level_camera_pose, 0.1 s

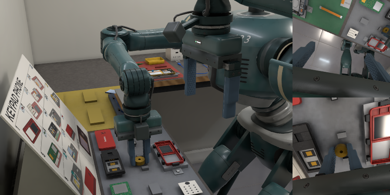R -31 458 740, 1 100 0, 96 -1 29, 25. L 105 227 563, 0 100 0, -42 0 91, 110. Base. Camera 475, -1 37 93, 100 3 0
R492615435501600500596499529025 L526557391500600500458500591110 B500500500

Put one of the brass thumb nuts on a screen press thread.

R492615435501600500596499529017
